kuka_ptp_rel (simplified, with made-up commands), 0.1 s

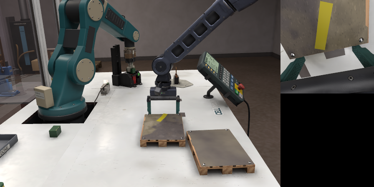R joints -49 51 -11 83 12 47 80, 762 485 23, 0 1 -100, 72 70 1, 110. Camera -25 1267 482, 73 -61 -31, -65 -76 -5

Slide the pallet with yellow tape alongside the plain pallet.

PTP_REL {A1 -1.40, A2 -0.04, A3 -0.06, A4 -0.03, A5 0.03, A6 0.05, A7 1.34}
